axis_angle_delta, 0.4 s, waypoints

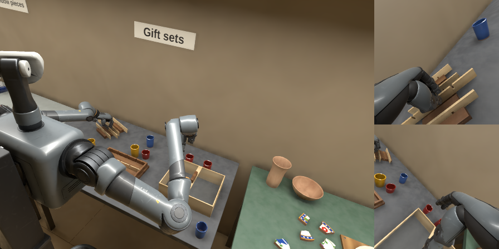R 500 -359 1090, -1 0 -100, 98 20 -1, 96, tips 17 -13 122, 29 106 123, 6 107 125, -13 41 67. L 671 274 874, 12 -3 -99, -92 37 -12, 0, tips 16 -40 123, 24 -54 125, 6 -54 124, -13 -41 62. Base. Camera -286 -624 1737, 80 27 -53, 39 -91 12

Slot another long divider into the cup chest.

right position: 0.0 0.0 0.0; thumb: 0.0 0.0 0.0; index: 0.0 0.0 0.0; middle: 0.0 0.0 0.0; ring: 0.0 0.0 0.1
left position: -2.6 -2.6 5.4; rotation: 0.02 -0.05 1.00 2.0; gripper: 0.0; thumb: 0.5 -3.2 -1.8; index: -0.2 1.9 -0.9; middle: 0.0 1.6 -0.9; ring: 0.0 0.0 -0.3
base: 0.0 0.0 0.0
